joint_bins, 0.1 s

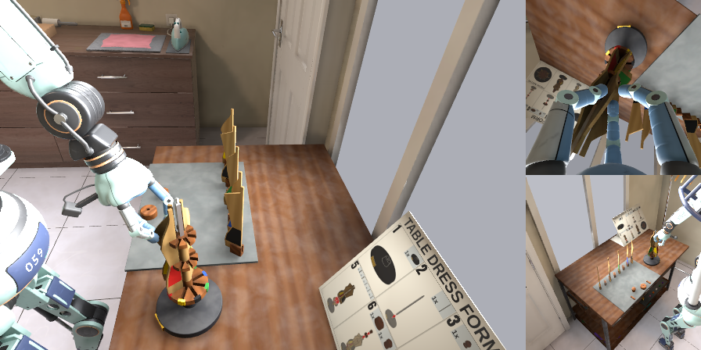R joints 8 2 137 -15 12 -86, 399 -76 249, 39 -12 -91, 1 99 -13, 19, tips 0 -18 147, 14 9 146, -16 9 147. Torso joints 305. Base. Camera 554 -508 717, 8 79 -61, 100 -4 7

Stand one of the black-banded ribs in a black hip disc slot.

128 128 128 128 128 128 36 128 128 128 129 128 128 128 128 128 128 128 128 128
